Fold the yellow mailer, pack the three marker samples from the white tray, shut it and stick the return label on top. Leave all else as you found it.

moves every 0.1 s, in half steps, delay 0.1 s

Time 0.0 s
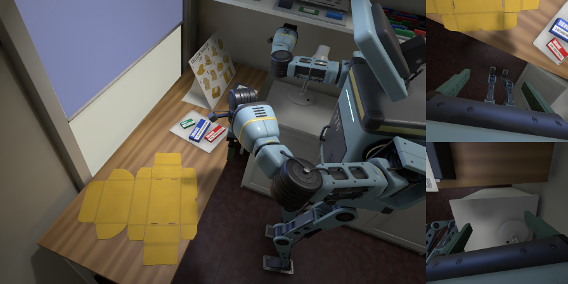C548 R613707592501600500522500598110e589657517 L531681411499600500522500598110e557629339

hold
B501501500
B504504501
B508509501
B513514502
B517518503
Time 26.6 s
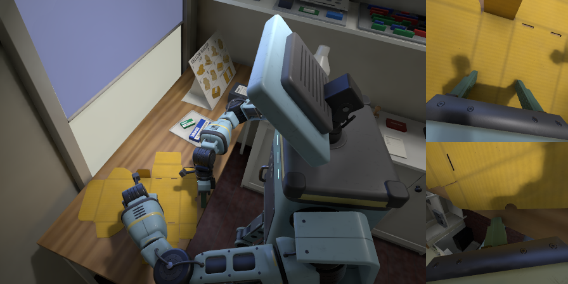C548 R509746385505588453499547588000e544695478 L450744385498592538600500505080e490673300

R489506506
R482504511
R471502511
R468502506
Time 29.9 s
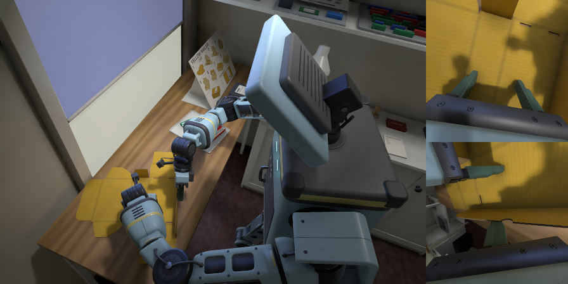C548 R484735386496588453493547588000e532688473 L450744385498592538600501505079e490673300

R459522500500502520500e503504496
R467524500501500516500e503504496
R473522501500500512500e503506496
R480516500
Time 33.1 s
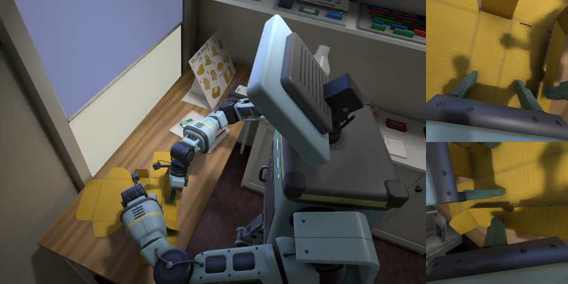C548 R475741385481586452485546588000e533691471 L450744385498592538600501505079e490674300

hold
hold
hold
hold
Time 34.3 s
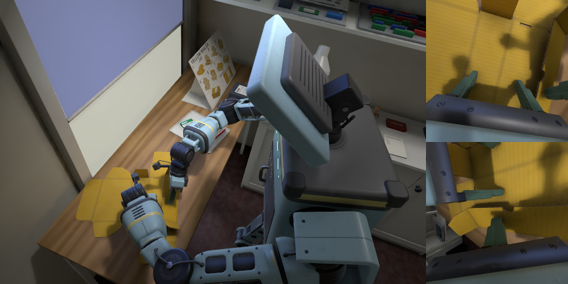C548 R475741385481586452485546588000e533691471 L450744385498592538600501505079e490674300

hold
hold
R494510501
hold
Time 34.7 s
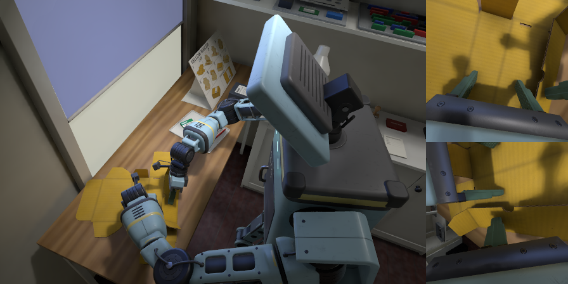C548 R475741385481586452485546588000e533691471 L450744385498592538600501505079e490674300

hold
hold
hold
hold
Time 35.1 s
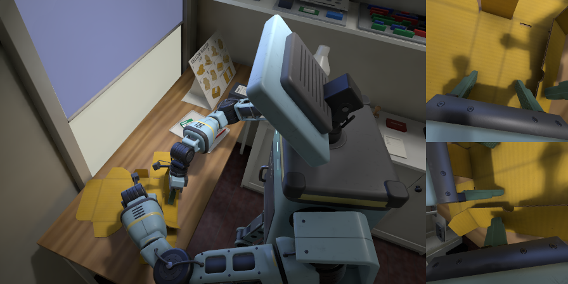C548 R475741385481586452485546588000e533691471 L450744385498592538600501505079e490674300

hold
R504476501502502492500
R518440504501502484500 L506518499498500500477
R536416503500500478500 L506498499
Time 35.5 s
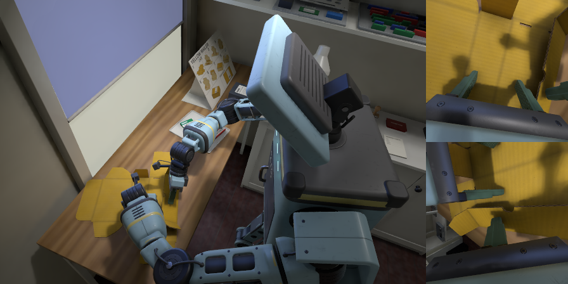C548 R476739385483586452487546588000e533690471 L450744385498592538600500505079e490674300

R552416506503496476540 L512478500
R546446527508474491540 L538472512494502499500
R531480549511448508540 L569480520488502500500
R524502562513436517537 L587492525486502499500e495482515
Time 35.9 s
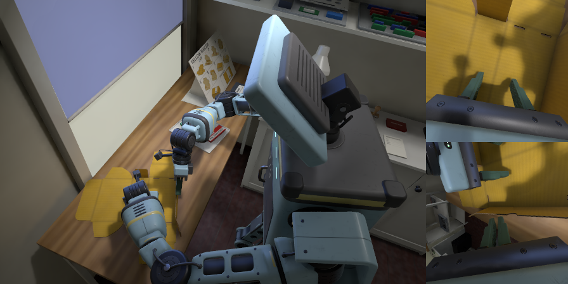C548 R484723388496589454486545588013e530683475 L453740385498593536600500504056e489671299

R520504563513436519500 L581498524486502499500
R518504561513436519500 L556516515
R521506559513436519500 L532536504
R521506559512436521500 L515542499
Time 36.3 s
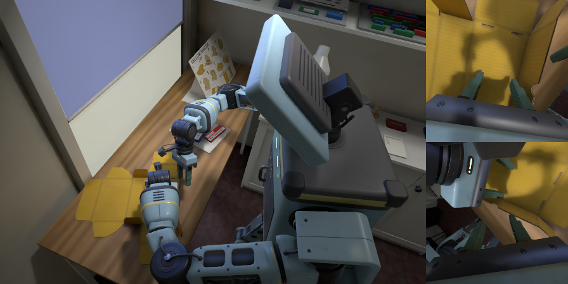C548 R489723401504593463440532574050e533677482 L469739390498596528600501503056e489669302

R519504559512436521500e520474533 L506536499
R518504561513436519500e520472531 L502524500
R518508561513436519500
R515510558512438521500
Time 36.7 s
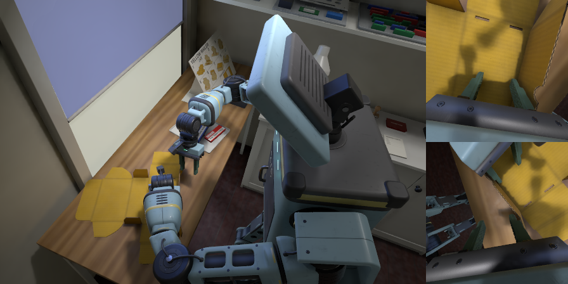C548 R493724414504596474409515538050e538672489 L471744390498596528600501503056e490672302

R512518553511442518500
R508552542508460512500
R502580533505480505500
R480560529502494502500
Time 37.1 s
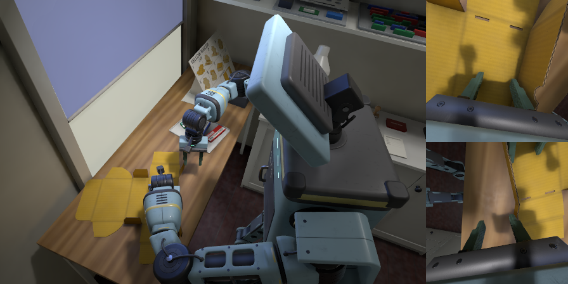C548 R496729425501598482400501500050e544671494 L471744390499596528600501503056e490672302

R454520526
R440500513
R438498496500500500500
R443500477
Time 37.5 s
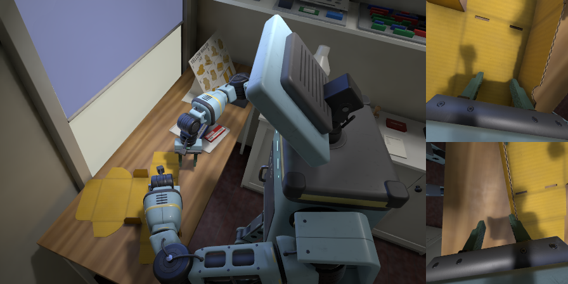C548 R489737430501598483400500497050e543673492 L471744390499596528600501503056e490672302

R455500460
R473500450
R491500445e469504471
R504500450
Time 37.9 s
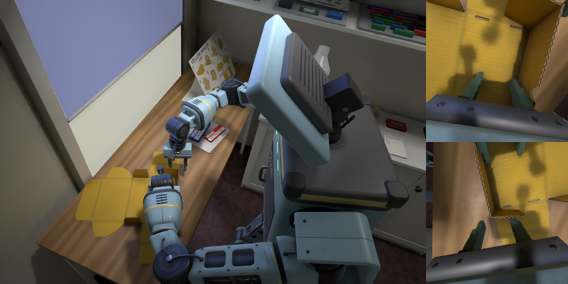C548 R480737423501599483400500497050e534675484 L471744390499596528600500503056e490672302

R510500459500500500480
R509500473
R507502485500500500460
R503502495500500500469
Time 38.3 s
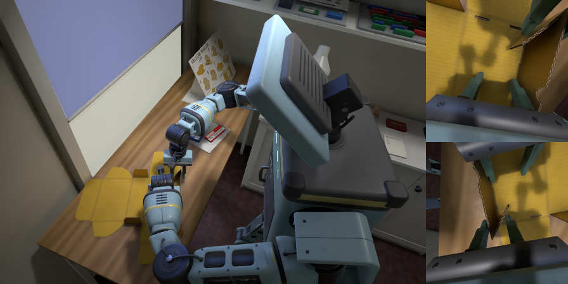C548 R481736414501599483400500497030e531676481 L471744390499596528600501503056e490672302

hold
R502502500498498498500
hold
hold
R502500500498496498519
